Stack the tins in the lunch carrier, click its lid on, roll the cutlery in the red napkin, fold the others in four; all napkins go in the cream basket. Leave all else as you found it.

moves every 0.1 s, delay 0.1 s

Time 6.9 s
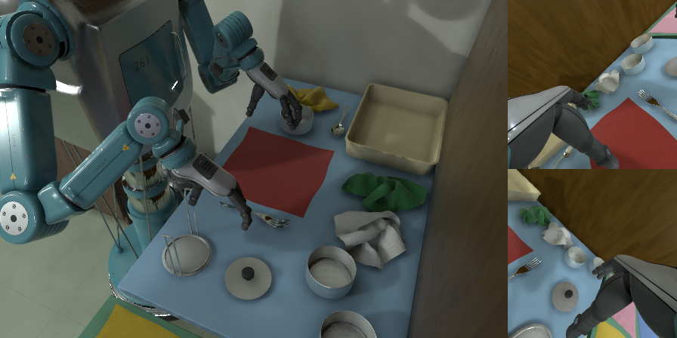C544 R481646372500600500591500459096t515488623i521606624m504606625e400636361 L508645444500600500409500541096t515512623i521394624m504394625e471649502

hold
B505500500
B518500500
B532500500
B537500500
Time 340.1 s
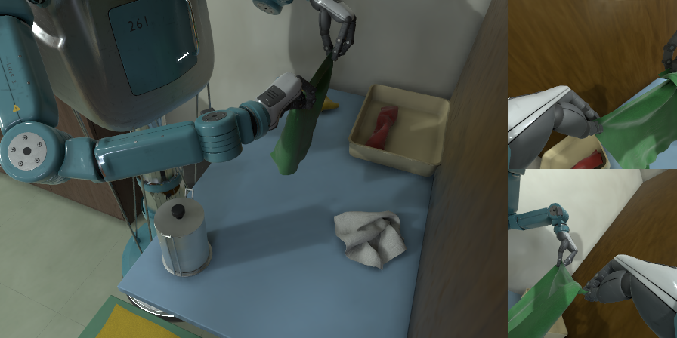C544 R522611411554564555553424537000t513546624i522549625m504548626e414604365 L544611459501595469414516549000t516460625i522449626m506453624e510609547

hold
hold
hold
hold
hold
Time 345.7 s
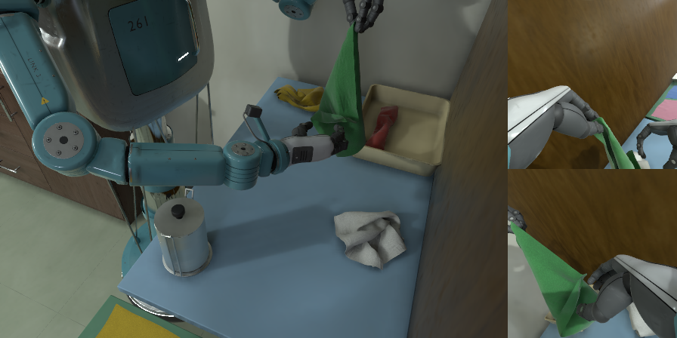C544 R533627411533526591594497466042t515518624i521576625m504575625e424604370 L547581431498587451433536565000t516460625i522449626m506452624e528601520

hold
hold
hold
hold
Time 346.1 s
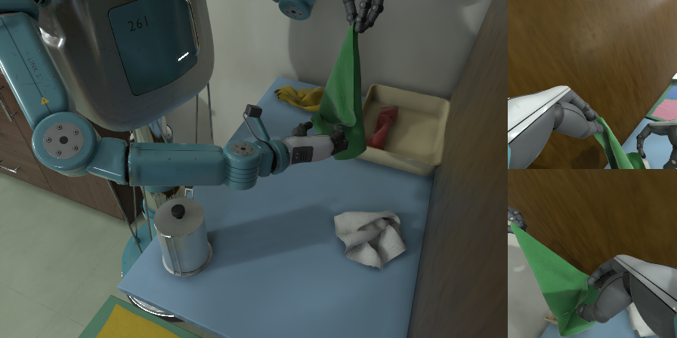C544 R533627411533526591594497466042t515518624i521575625m504575625e424604370 L547581431498587451433536565000t516460625i522449626m506452624e528601520

hold
R499501499
R498502497t500499500i500501500m500501500
R497503494501501500500
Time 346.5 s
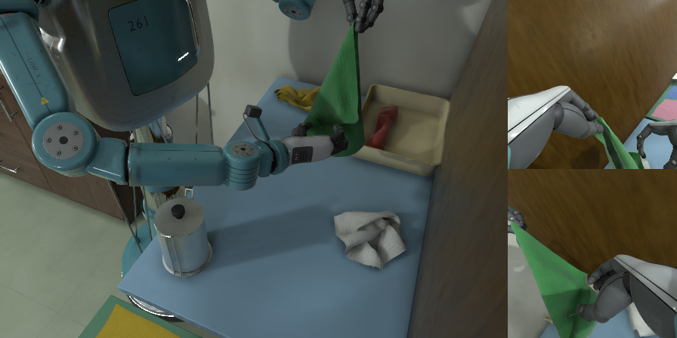C544 R533628411533526591594497466042t515518624i521575625m504575625e423604370 L547581431498587451433536565000t516460625i522449626m506452624e528601520

R495504492t500498500i500502500m500502500
R494505490501500499500
R493506488502500499500t500498500i500502500m500502500
R493506488
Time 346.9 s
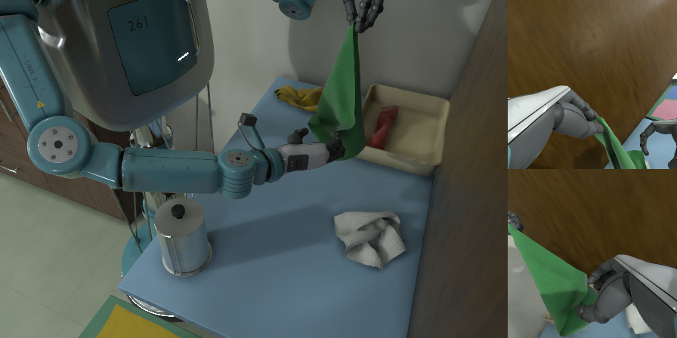C544 R531629407534524591594497465045t515517624i521577625m504577625e422606370 L547581431498587451433536565000t516460625i522449626m506452624e528601520

R493506488501501500500t500498500i500502500m500502500
R493506488501501500500
R493506488502501500500t500498500i500502500m500502500
R494506489
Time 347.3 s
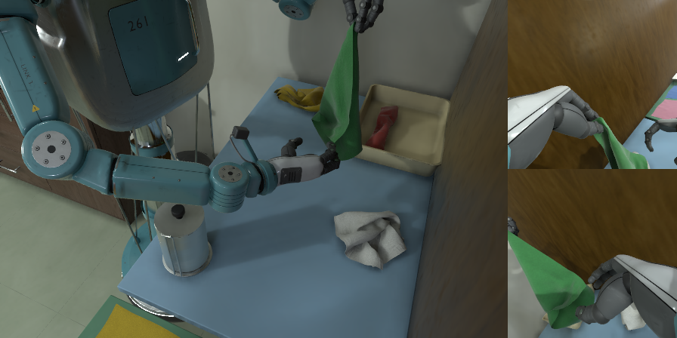C544 R528632402535522591593498464049t515515624i521579625m504579625e419608371 L547581431498587451433536565000t516460625i522449626m506452624e528601520

R495505491
R497503493
R498502496501500500500
R499502498
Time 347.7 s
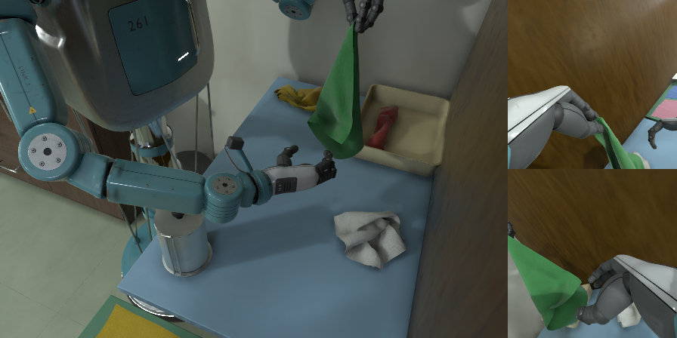C544 R526634398536521591593498464051t515514624i521580625m504580625e417609371 L547581431498587451433536565000t516460625i522449626m506452624e528601520

hold
hold
hold
hold
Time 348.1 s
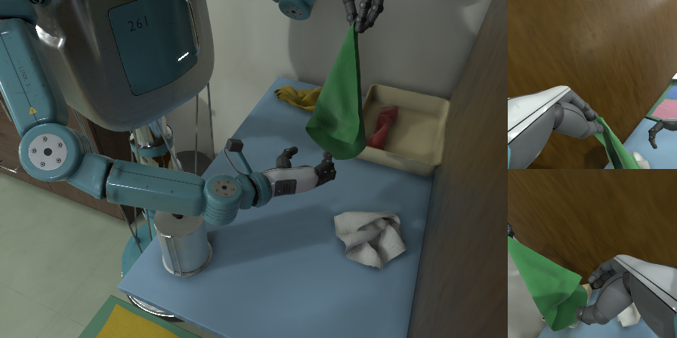C544 R526634398536520591593498464051t515514624i521580625m504580625e417609371 L547581431498587451433536565000t516460625i522449626m506452624e528601520

hold
hold
hold
hold
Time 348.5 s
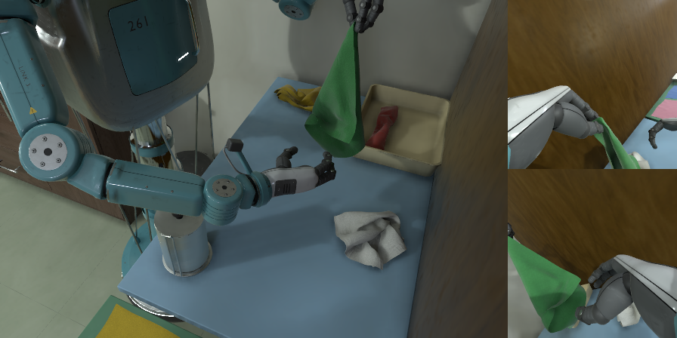C544 R526634398536520591593498464051t515514624i521580625m504580625e417609371 L547581431498587451433536565000t516460625i522449626m506452624e528601520

hold
hold
hold
hold
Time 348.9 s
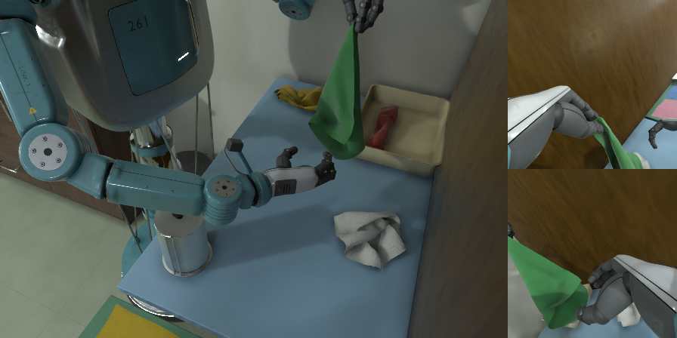C544 R526634398536521591593498464051t515514624i521580625m504580625e417609371 L547581431498587451433536565000t516460625i522449626m506452624e528601520

hold
hold
hold
hold
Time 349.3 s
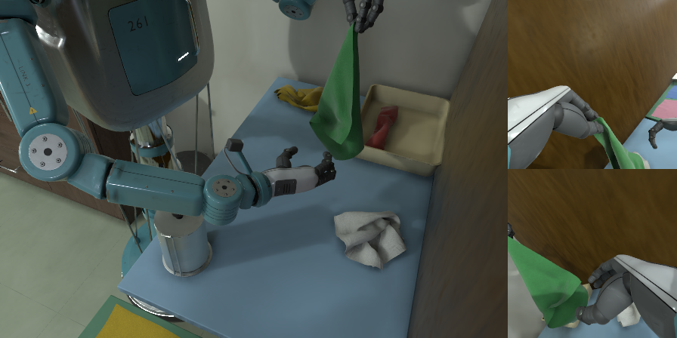C544 R526634398536521591593498464051t515514624i521580625m504580625e417609371 L547581431498587451433536565000t516460625i522449626m506452624e528601520

hold
hold
hold
hold
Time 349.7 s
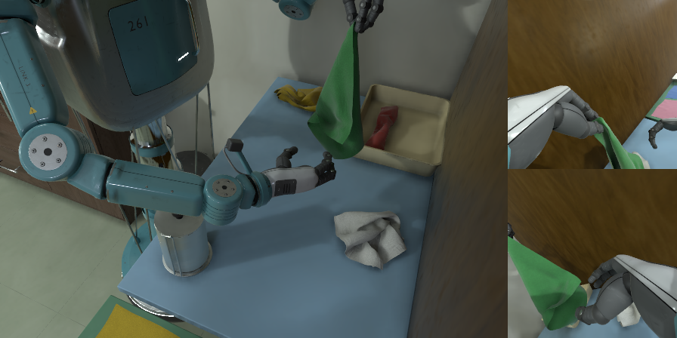C544 R526634398536521591593498464051t515514624i521580625m504580625e417609371 L547581431498587451433536565000t516460625i522449626m506452624e528601520

hold
hold
hold
hold
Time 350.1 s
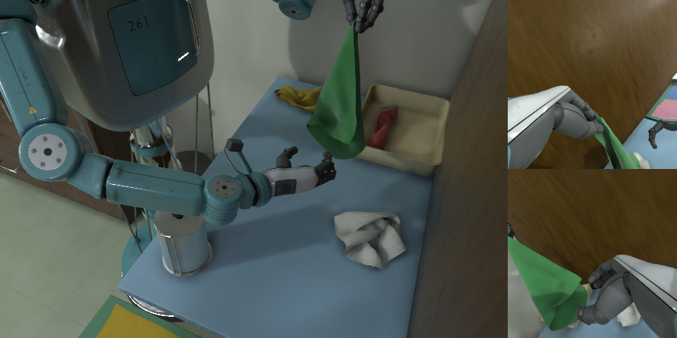C544 R526634398536521591593498464051t515514624i521580625m504580625e417609371 L547581431498587451433536565000t516460625i522449626m506452624e528601520

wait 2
L500500500500501500500
R500499501 L500500501500502500500
R500499501500499500500 L500500501500504500500
R499499502 L499499501500505500500
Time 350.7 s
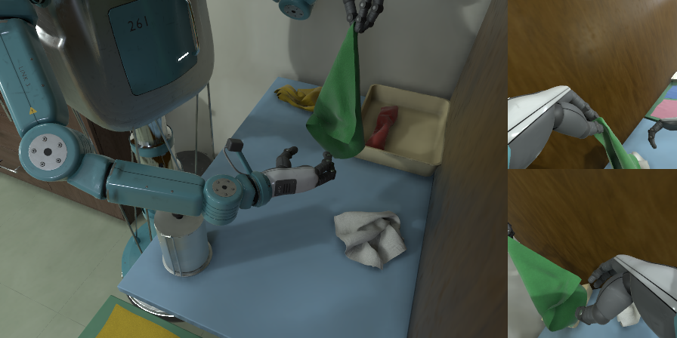C544 R526634398536520591593498464051t515514624i521580625m504580625e417609371 L547581431497587451435536567000t516460625i522449626m506452625e528601521

R500498502500498500500 L499499502500507500500
R500498503500497500500t500501500i500499500 L499498502500509500500
R500498503500497499500m500499500 L500499502500510501500
R499498503501497500500m500498500 L499498502500510500500
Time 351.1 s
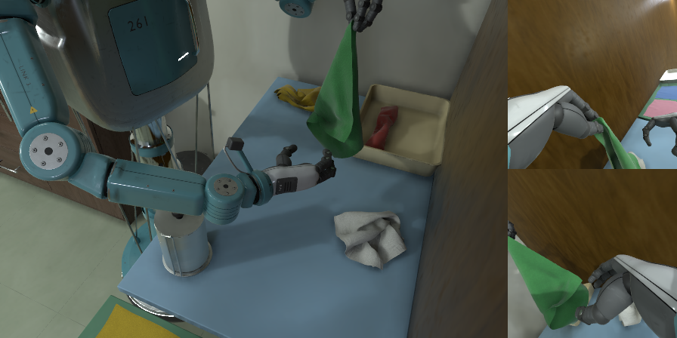C544 R525633399533520592594498467051t515514624i521580625m504580625e418608371 L546580431493587451441536573000t516460625i522449626m506452625e528600522

R499498503501497500500t500504500i500498500m500499500 L499498502500511500500
R500498504500497500500t500501500m500499500 L499498503500511500500
R500498504500497500500t500504500i500497500 L499499503500511500500e501499498
R500498504500497500500t500499500i500499500 L499499502500511500500
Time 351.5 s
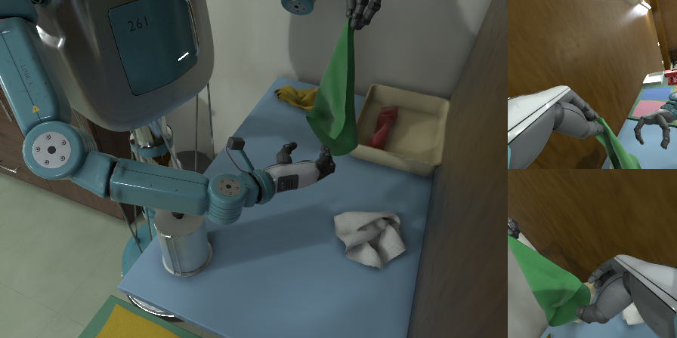C544 R525632401529520594596498471047t515517624i521578625m504579625e419608371 L546580433485587453454535581000t516460625i522449626m506452625e529599523

R499498503501497500500t500500501m500499500 L499498502500511500500
R499498503501497500500m500498500 L499498502500511500500
R500498504500497500500 L499498502500511500500
R500498504500497500500t500501500i500499500 L499499502500511500500
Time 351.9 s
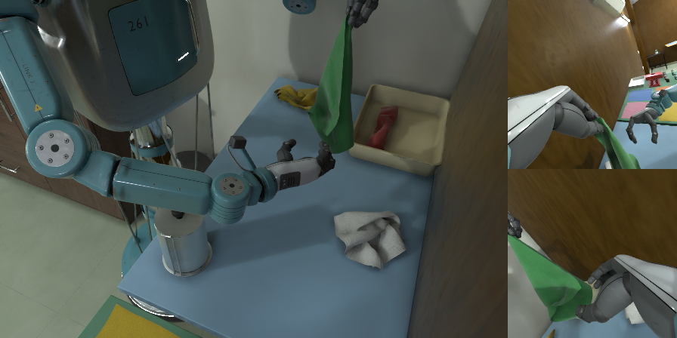C544 R525631402525519595597499475046t515516625i521577625m504578625e420607371 L545579434477587456467536588000t516460625i522449626m506452625e530598522

R500497503500497500500 L499499502501511500500
R499497503501497500500t500502499 L499498502501511500500
R499498503501497500500i500499500m500499500 L499498502500511500500
R500498503t500501500i500499500 L499498502500511500500
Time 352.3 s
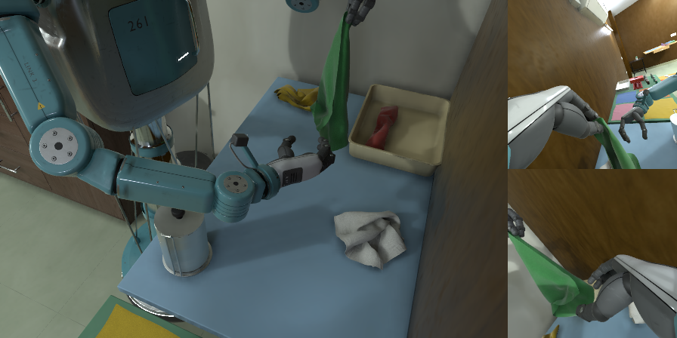C544 R524630404520518596598499480043t515518624i521576625m504577625e422606372 L544578435470587462484535592000t516460625i522449626m506452625e532595519

R500498504500497500500t500504500i500497500 L499499502500511500500
R500498504500497500500t500501500i500499500m500498500 L499498502500511500500
R500498504500497500500t500504500i500497500 L499499501500510501500
R499498503500497500500t500499500i500500499 L499498501500509500500
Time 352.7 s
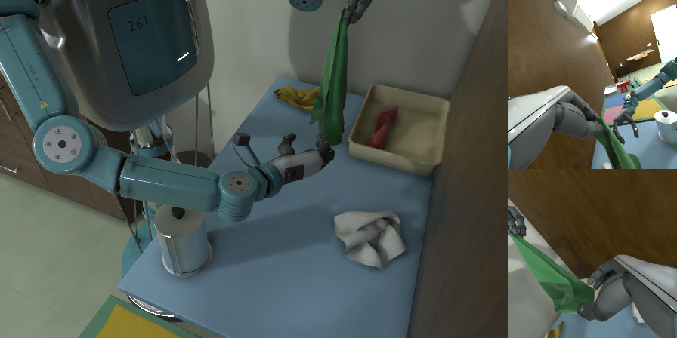C544 R524629406517518597599499483039t515520624i521574625m504575625e424606372 L544578436465587466498535594000t516460625i522449626m506452625e533594517

R499498502i500501500 L499499501500508500500
R500499502501499500500i500501500 L499499501500506500500
R500500501501499500500 L499500501501504500500
R500500501500499500500 L500500501501502500500
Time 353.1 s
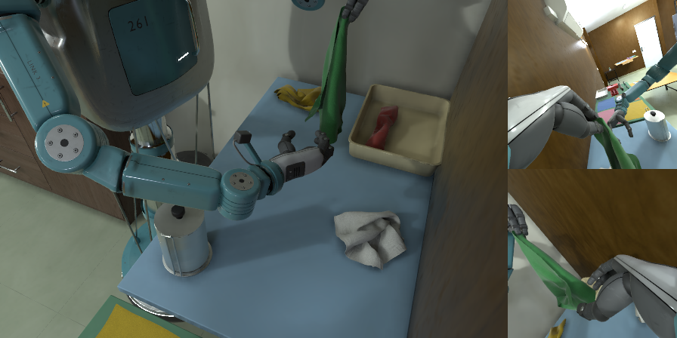C544 R524629407513517598599499487040t515520624i521574625m504574625e425606372 L543577437460587471509535593000t516460625i522449626m506452625e534591514

L500500500500501500500
hold
hold
hold
hold
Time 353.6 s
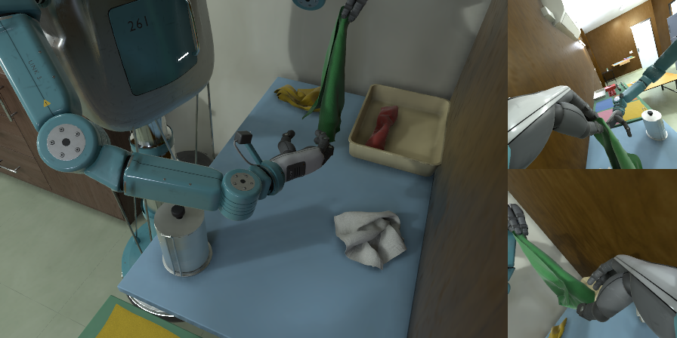C544 R524629407513518598599499487040t515520624i521574625m504574625e425605372 L543577437460587472511535593000t516460625i522449626m506452625e534591513

hold
hold
hold
hold
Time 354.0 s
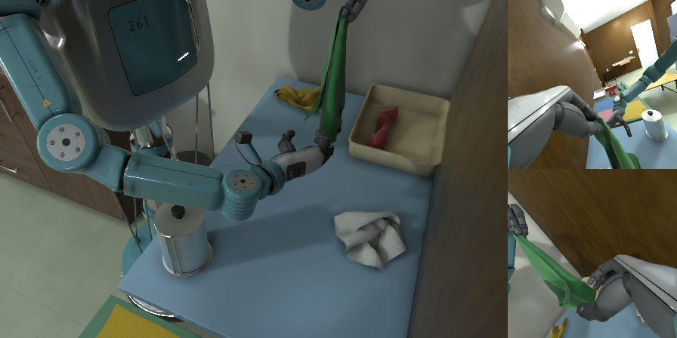C544 R524629407513518598599499487040t515520624i521574625m504574625e425605372 L543577437460587472511535593000t516460625i522449626m506452625e534591513

hold
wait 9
R500500501501501501500e499497496
R500500504501502503500e497498495
R500500507501503505500t500505500i500497500m500499500
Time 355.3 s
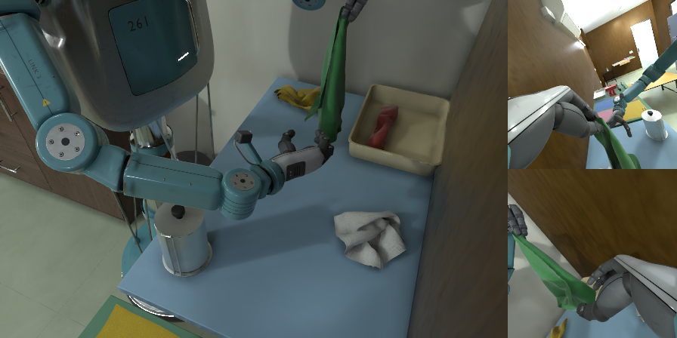C544 R524629408514517598599501486040t515520624i521574625m504574625e424605371 L543577437460587472510535593000t516460625i522449626m506452625e534591513

R500500510502505508500t500502500i500498500m500498500
R500501513503506510500t500505500i500497500
R500501514504507511500t501511498i500493499m500496500
R501500515504507511500t500501500i500499500m501500500
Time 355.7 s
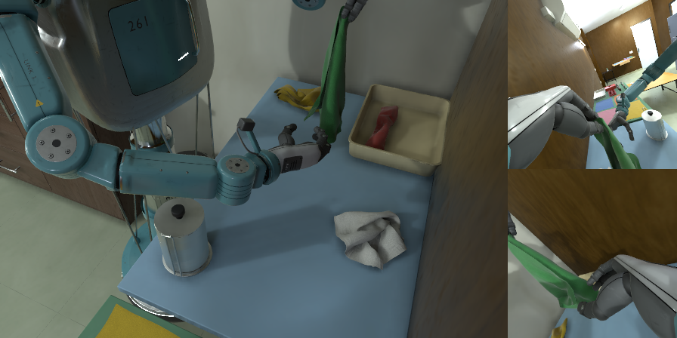C544 R524629413520515597596515478031t516525624i521570625m504572625e421604368 L543577437460587472510535593000t516460625i522449626m506452625e534591513

R501500515503507511500t500505499i500496500m500498500
R501501515502505509500t499495501i500502501
R501501513502504506500
R502501511501502504500i500502500
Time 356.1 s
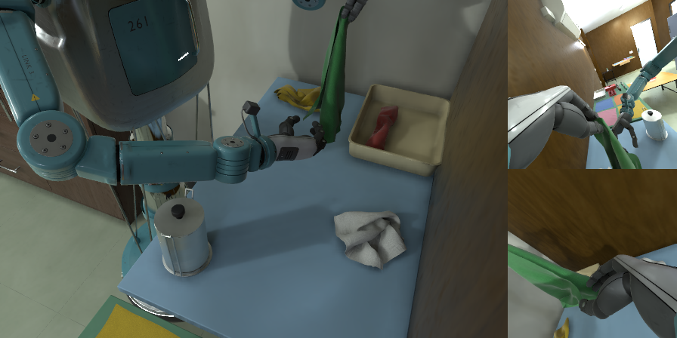C544 R525629418525515596592527472028t515526624i521569625m504570625e421600365 L543577437460587472511535593000t516460625i522449626m506452625e534591513

R503501510500501502500
R503501510
R503502510
R503502509
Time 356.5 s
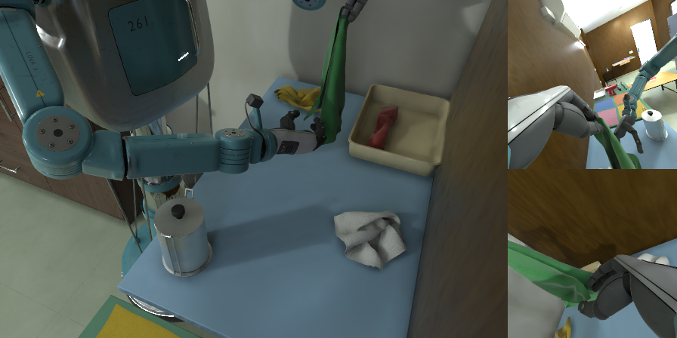C544 R526630423526515595591530470031t515524624i521570625m504570625e423598365 L543577437460587472511535593000t516460625i522449626m506452625e534591513

R503502509
R503502509
R502501507
R501500505
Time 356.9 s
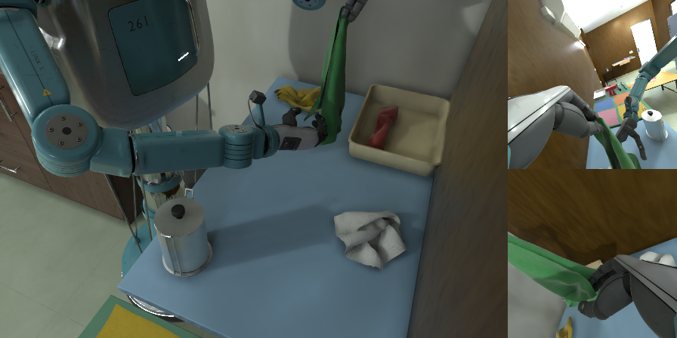C544 R527630427526515595591530470031t515524624i521570625m504570625e426599367 L543577437460587472510535593000t516460625i522449626m506452625e534591513

R501500504
hold
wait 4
Rt500505500i500495500m500496500
hold
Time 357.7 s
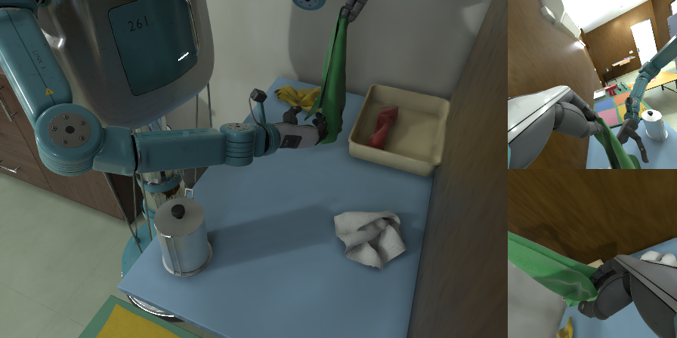C544 R527630428526515595591530470031t515524624i521570625m504570625e426599367 L543577437460587472510535593000t516460625i522449626m506452625e534591513

Rt500505500i500495500m500496500
Rt500505500i500495500m500496500
Rt500504500i500495500m500496500
Rt500504500i500495500m500496500
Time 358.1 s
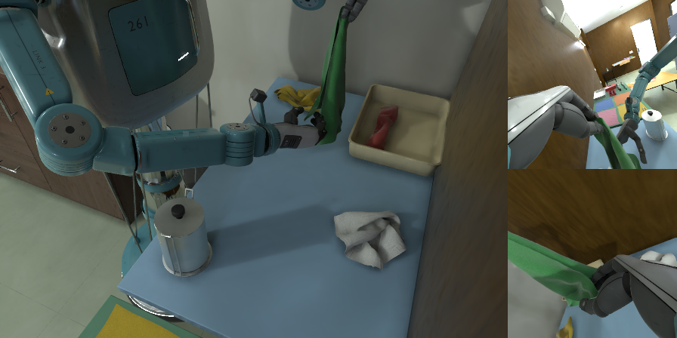C544 R527630428526515595591530470019t515530624i521563625m504564625e426599367 L543577437460587472510535593000t516460625i522449626m506452625e534591513

Rt500504500i500495500m500496500
Rt500504500i500495500m500496500
Rt500505500i500495500m500496500
Rt500505500i500494500m500495500
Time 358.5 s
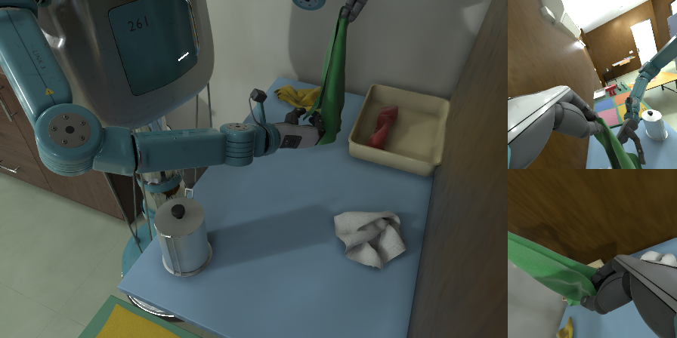C544 R527630428526515595591530470009t515535624i521557626m504559625e426599367 L543577437460587472510535593000t516460625i522449626m506452625e534591513

Rt500505500i500494500m500495500
Rt500505500i500494499m500495500
Rt500505500i500494499m500495500
Rt500507499i500494498m500495500
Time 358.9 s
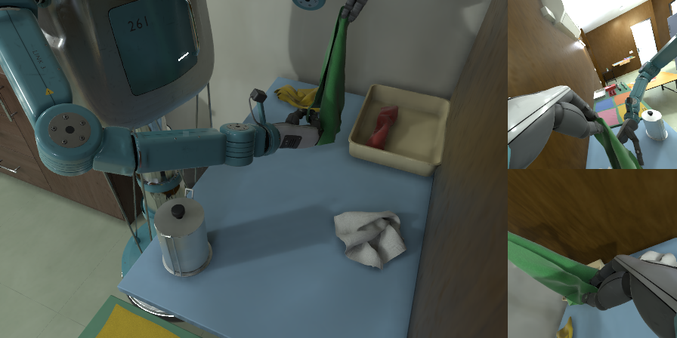C544 R527630428526515595591530470000t515539625i521553626m504554625e426599367 L543577437460587472510535593000t516460625i522449626m506452625e534591513

Rt500507499m500495500
Rt500503499i499497499m500495500
Rt501512496i498491497m500498499
Rt503523491i498484494m501495496
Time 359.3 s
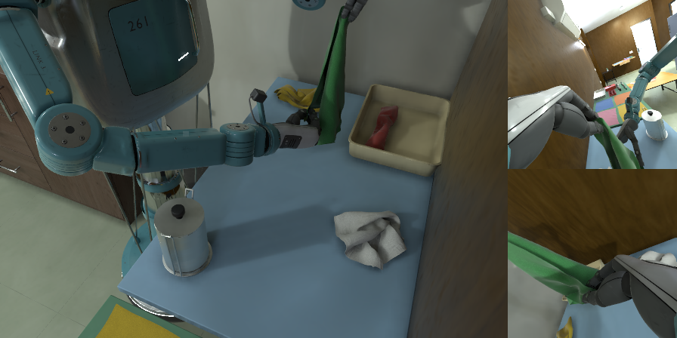C544 R527630428526515595591530470000t514539626i522552626m504550626e426599367 L543577437460587472510535593000t516460625i522449626m506452625e534591513

Rt504531486i498479490m501493494
Rm501492495
Ri495484492
Ri497483492
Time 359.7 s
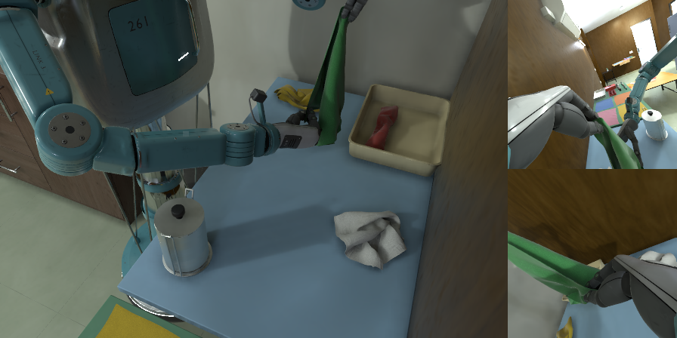C544 R527630428526515595591530470000t512543624i522548625m504550625e426599367 L543577437460587472510535593000t516460625i522449626m506452625e534591513

Rt506527488
hold
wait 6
Re497506503
Re494512507
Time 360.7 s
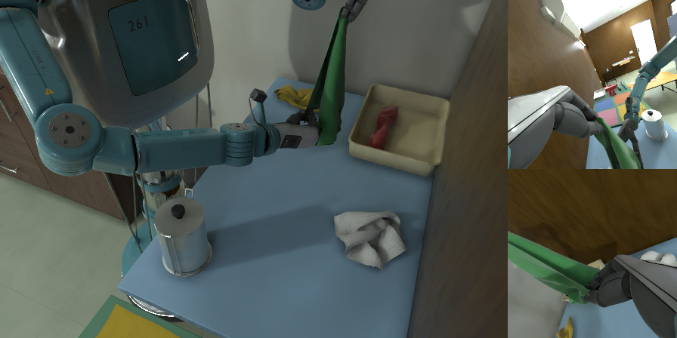C544 R527630428526515595591530470000t513542624i522548625m504550625e426600368 L543577437460587472510535593000t516460625i522449626m506452625e534591513

Re493515509
Re493516510
Re493518513
Re493519516
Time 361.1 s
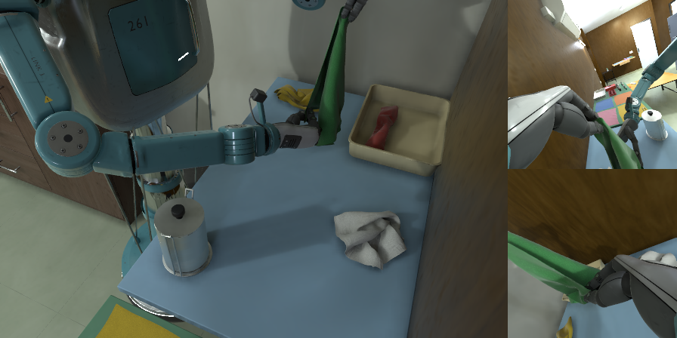C544 R527630428526515595591530470000t513542624i522548625m504550625e423607372 L543577437460587472510535593000t516460625i522449626m506452625e534591513

Re493520518
Re494519520
R500500500 L501500501
R500499498499500500500 L501501501500499500500
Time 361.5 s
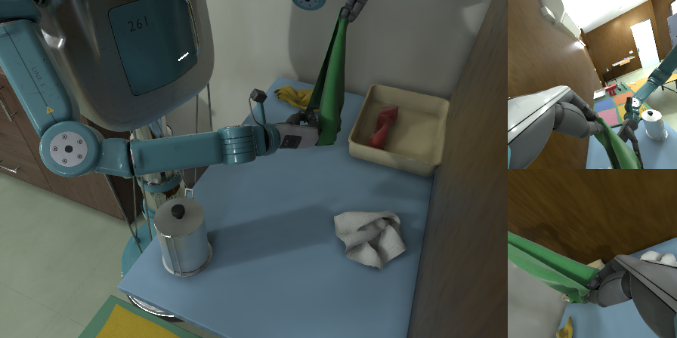C544 R527630428526515595591530470000t513542624i522548625m504550625e421613378 L543577437460587472510535593000t516460625i522449626m506452625e534591513

R500498497496499500500 L501504502501497500500
R500497495493498499500 L502505503501495500500
R500496493491497499500 L503507505501493499500
R499495492489496499500 L504509506501492499500
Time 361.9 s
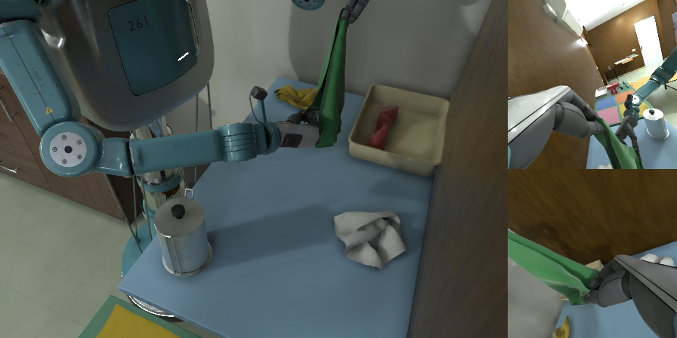C544 R527630427525520595591528470000t513543624i522548625m504550625e421612377 L544578437461588471507534594000t516460625i522449626m506452625e534592515

R499494491487496499500 L504511507501491499500
R499494490486496499500 L504512507501490499500
R499494489486495499500 L505512507502489499500
R500493490486495499500 L505512507502489500500
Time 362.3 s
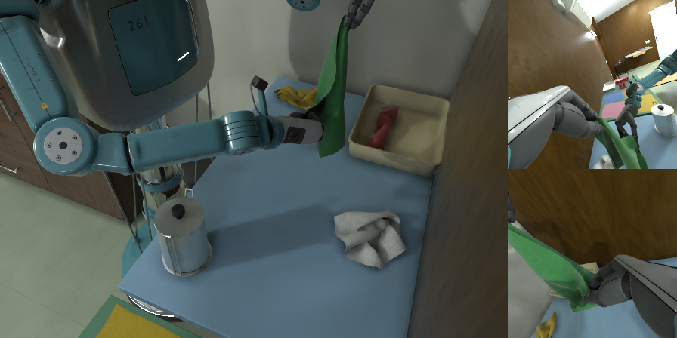C544 R527628422520539590594520471000t512543624i522548625m504550625e423605371 L546584441468589467493532594000t516460625i522449626m506452625e531596524

R500493490485495499500 L505512507502489500500
R499494489485495498500 L505512508502489499500
R499494490485495498500 L504513508502489499500
R499494491485496499500 L504513507502488499500
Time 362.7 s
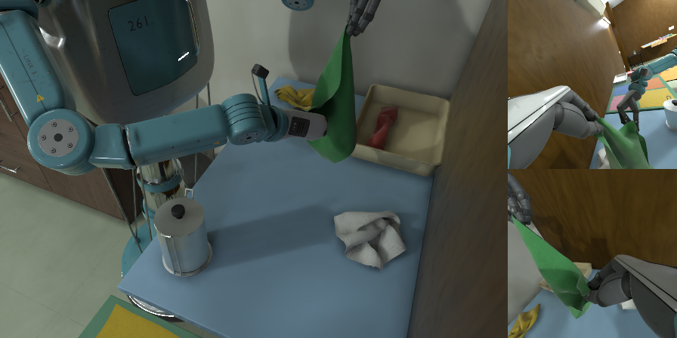C544 R526626417514557581596512474000t513543624i522548625m504550625e425599367 L548589444474590465477529593000t516460625i522449626m506452625e527599531

R500493491485497499500 L504513507502488499500
R501493491485498499500 L504514507503487499500
R501492492485499499500 L503515507504487499500
R501492493485500500500 L502516507504486499500
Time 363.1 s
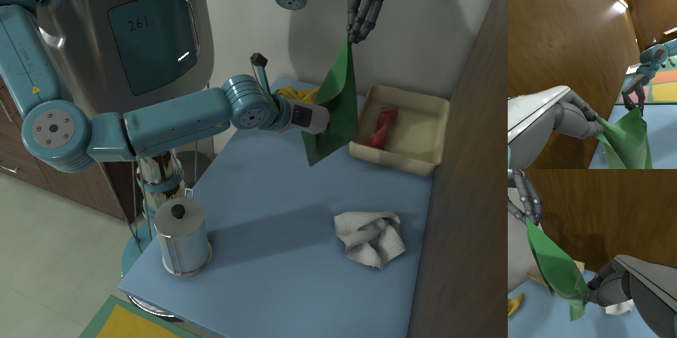C544 R526624413513574566597505476000t513543624i522548625m504550625e427593364 L550595447482592464461526588000t516460625i522449626m506453625e523601537

R502492493485501500500 L501517507504486500500
R503492494485501499500 L501517507505486500500
R502492494485501499500 L502517507505485499500e491508505
R502492494485502500500 L502517507505485499500
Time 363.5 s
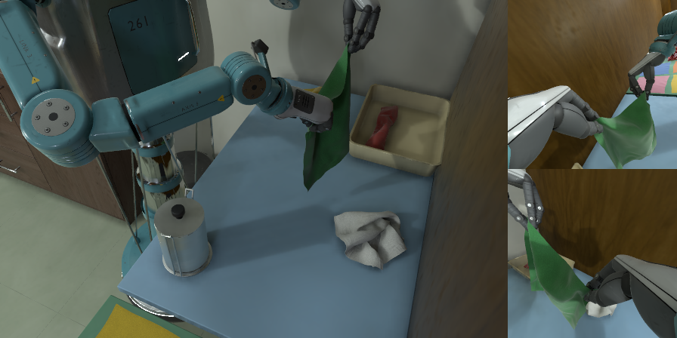C544 R527621409514586548597498475000t513544624i522548625m504551625e430588363 L551602450490594468443521579000t516460625i522449626m506453624e520604540

R503492493485502500500 L501517507505485500500
R503492494485501499500 L501517507505486500500
R502493495486501499500 L502516507504486499500
R502493495487501500500 L501515506504487499500
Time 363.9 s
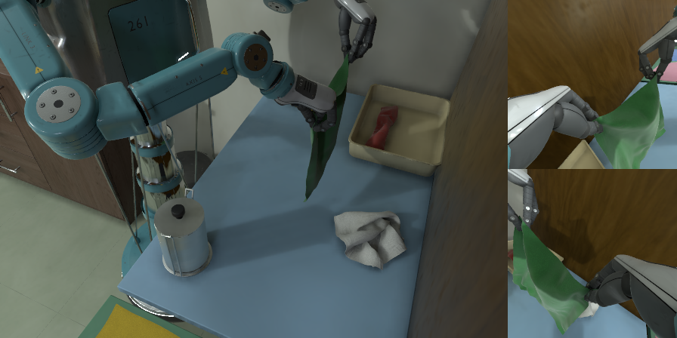C544 R528618406516594530596493474000t513544624i522548625m504551625e433585363 L552609453496596472429517568000t516460625i522449626m506453624e517606541

R501495496489501500500 L501512505504489500500
R501496496491501499500 L501510503503492500500
R501498497493501500500 L501507502502495499500
L500504502501496500500
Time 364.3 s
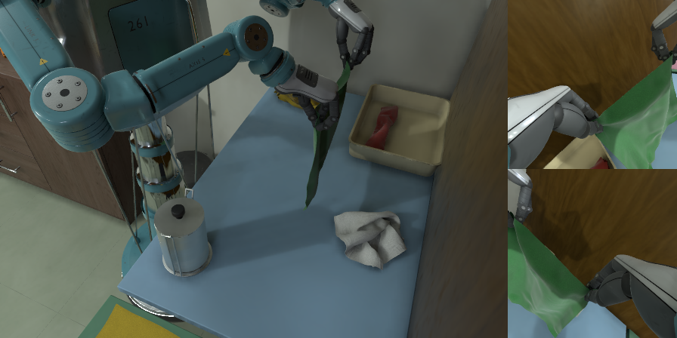C544 R529616403517598513596487474000t512544624i522548625m504551625e436581364 L553615455501597477418514556000t516460625i522449626m506454624e515609541

R500499500498500500500 L500502501501498500500
hold
hold
hold
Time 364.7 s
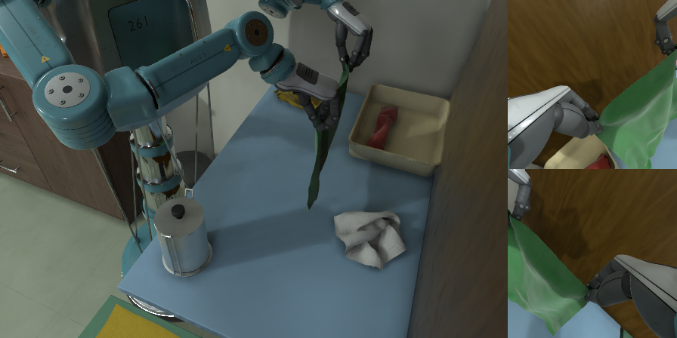C544 R529616403517598510596486474000t512544624i522548625m504551625e436581364 L553616455502598478417514554000t516460625i522449626m506454624e515609540

hold
hold
hold
hold
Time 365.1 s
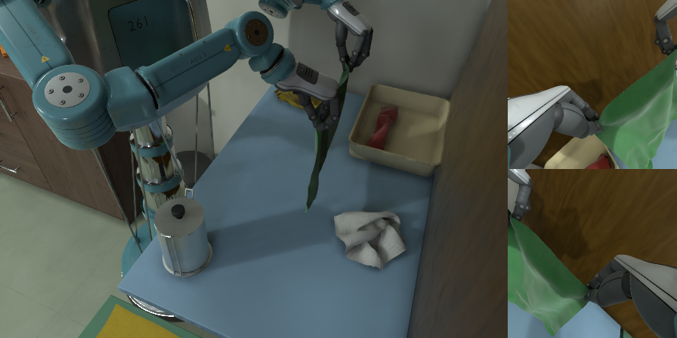C544 R529616403517598510596486474000t512544624i522548625m504551625e436581364 L553615455502598478417514554000t516460625i522449626m506454624e515609540

hold
hold
hold
hold
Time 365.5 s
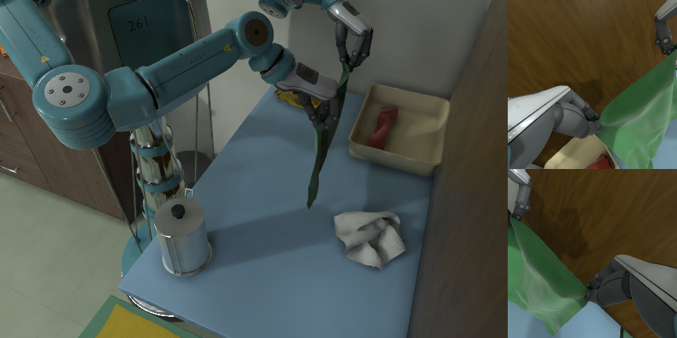C544 R529616403517598510596486474000t512544624i522548625m504551625e436581364 L553615455502598478417514554000t516460625i522449626m506454624e515609540

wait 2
L500501500
R501502499 L501502499
R503504498 L503504498
R505507496500501500500 L506507497500499500500
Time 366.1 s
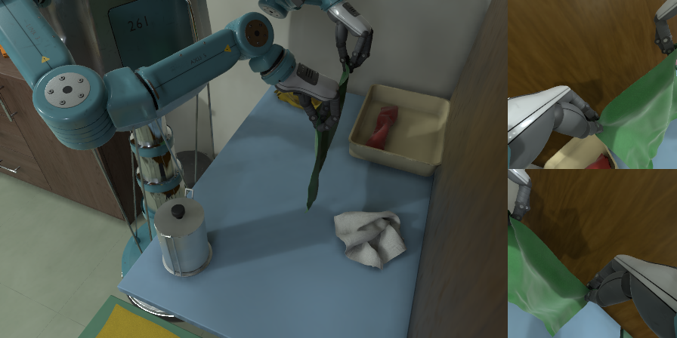C544 R529616402517598510596486474000t512544624i522548625m504551625e436581364 L553616455502598478417514554000t516460625i522449626m506454624e514609540

R508510495 L508510496
R510512494500502500500 L509512495501498499500
R510514493 L510514494
R510515492 L511515494501498499500
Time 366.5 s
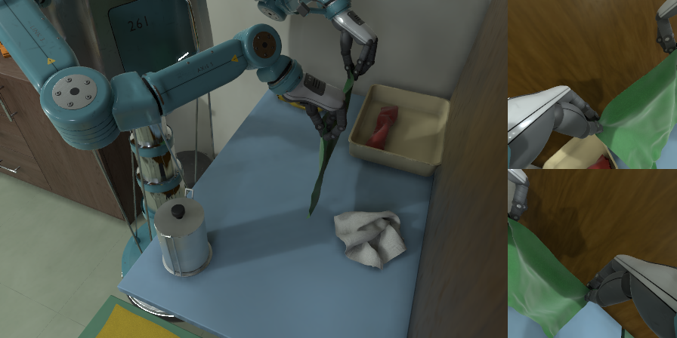C544 R533621400517598510595486472000t512544624i522548625m504551625e438583366 L557621453503598479416514552000t516460625i522449626m506454624e514611538

R510515493499501500500 L510515494
R507516495499502500500 L507516496501499500500
R504517496 L504517498
R500518499 L500518500
